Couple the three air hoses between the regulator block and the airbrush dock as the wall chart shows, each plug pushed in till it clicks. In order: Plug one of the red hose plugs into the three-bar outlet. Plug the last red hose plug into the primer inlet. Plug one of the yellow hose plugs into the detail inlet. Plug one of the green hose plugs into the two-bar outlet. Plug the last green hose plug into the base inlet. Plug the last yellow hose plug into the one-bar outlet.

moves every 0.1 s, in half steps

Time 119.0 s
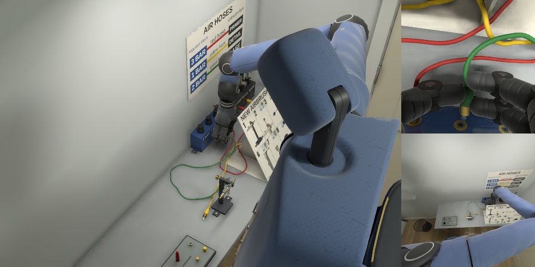C542 R522833609499600501453500412001t500486657i515507660m485513660e613693580

Rt500513493i500487493m500488494
R502496495i500488493
hold
hold
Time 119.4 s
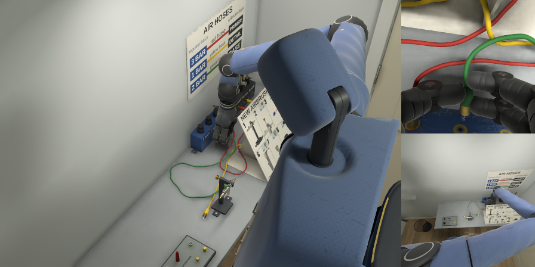C542 R522834609499600501453501412002t500486657i515507661m485513660e613693580

R499498498
R496498501499500503500
R495496504
R495494504
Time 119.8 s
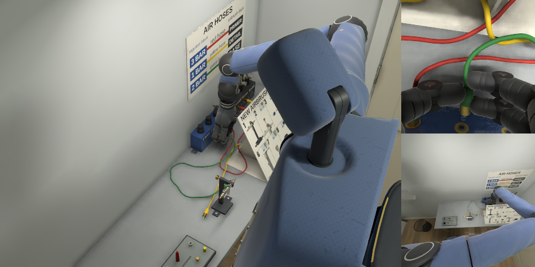C542 R521834610498600501453500412002t500486657i515507661m485513660e613694580

R494496502
R493496505
R491496505
R491496505
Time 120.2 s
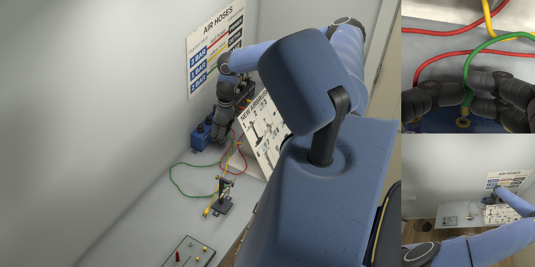C542 R520834611498600500453500412002t500486657i515507661m485513660e611695580

R491496503
R491496503
R491496503
R489496504t500515492i500485491m500486493
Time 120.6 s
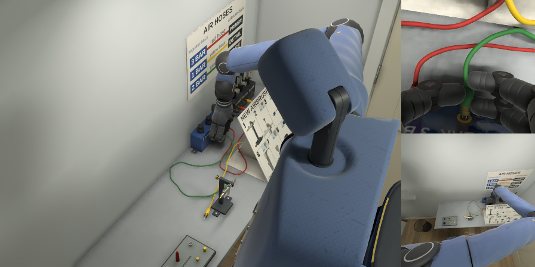C542 R518834612498600501453500412002t500486657i515508661m485513660e610696580

R487496505t500516490i500484489m500485491
R487498505t500518489i500483489m500483491
R485496506m500483490
R484496508e484510502
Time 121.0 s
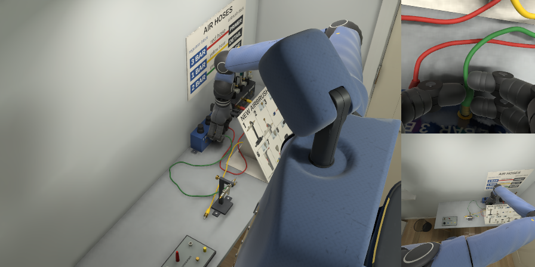C542 R517834613498600501453500412002t500486657i515508661m485513660e609697580

R480496509e482510502
R482496509
R480494509
hold
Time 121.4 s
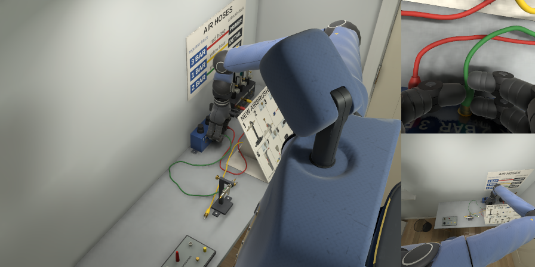C542 R516834614499600501453500412002t500486657i515508661m485513660e608698581

R499498498500500500500
R499496498
hold
hold
